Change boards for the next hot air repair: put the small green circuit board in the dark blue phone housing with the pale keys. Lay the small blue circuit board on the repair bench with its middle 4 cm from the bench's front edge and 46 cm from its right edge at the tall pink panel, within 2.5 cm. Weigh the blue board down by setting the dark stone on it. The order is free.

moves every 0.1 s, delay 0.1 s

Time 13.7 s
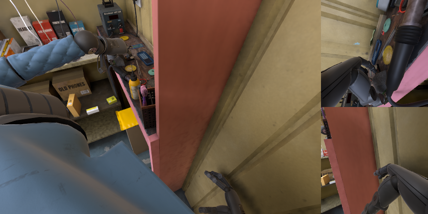C549 R539650281433560545532469589096t517487622i529606623m506607625r482607621e573612163 L451595409475577559415511449038t517491623i527417625m506456575r487460567e387561315

Lt500496500i500505500
Li500505500
Lt500497500i500505500
Lt500497500i500505500
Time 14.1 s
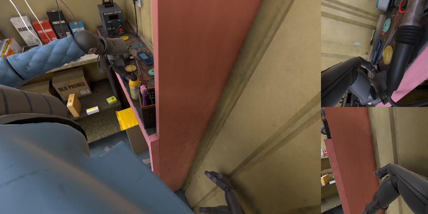C549 R539650281433560545532469589096t517487622i529606623m506607625r482607621e573612164 L451595409475577559415511449031t517487623i526423625m506456575r487460567e387561315

Lt500497500i500505500
Lt500496500i500505500
Lt499496500i500499500
Lt500498500i500503500
Lt500491499i499510498m500500498r500500498
